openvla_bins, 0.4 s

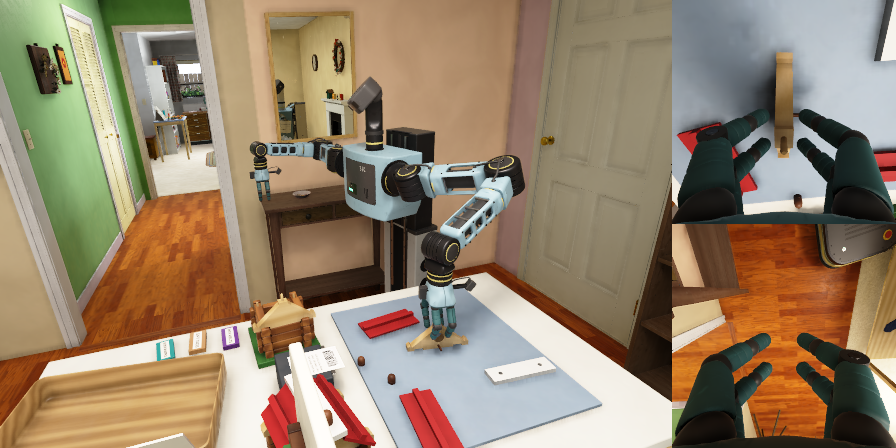R -333 -127 1827, 5 93 36, 23 34 -91, 26, tips 18 -21 131, 19 21 131, -19 22 131, -19 -21 131. L 256 261 990, 6 93 36, 12 35 -93, 30, tips 18 23 131, 19 -23 131, -19 -23 131, -19 23 131. Base. Camera 674, -5 -93 -36

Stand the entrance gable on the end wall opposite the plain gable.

128 128 128 128 128 128 60 128 128 128 128 128 128 128 128 128 128 128 128 128 132 130 128 128 128 70 128 128 128 128 128 128 128 128 128 128 128 128 128 128 128
